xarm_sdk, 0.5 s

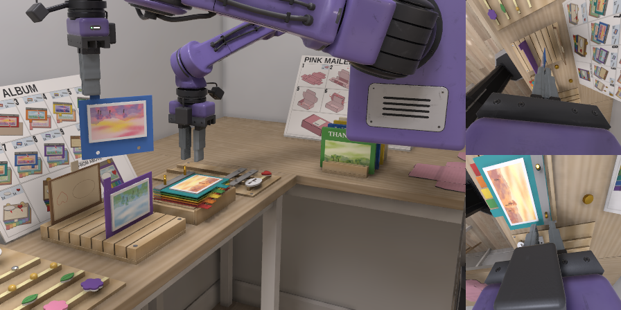R 520 -111 73, 1 0 -100, 100 -10 0, 24. L 588 160 257, 0 0 -100, 79 -62 0, 1. Base. Camera -8 974 400, 35 -90 -26, -93 -37 1
right.set_servo_cartesian([520.3, -111.4, 73.1, 179.7, -0.2, 84.4])
right.set_gripper_position(214)
left.set_servo_cartesian([587.9, 159.6, 256.6, 180.0, -0.1, 52.0])
left.set_gripper_position(6)
base.move(0.0, 0.0, 0.0)

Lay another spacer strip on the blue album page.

right.set_servo_cartesian([487.3, -230.6, 45.5, 179.9, -0.1, 84.4])
left.set_servo_cartesian([534.0, 58.6, 257.6, 178.9, -16.9, -0.2])
left.set_gripper_position(0)
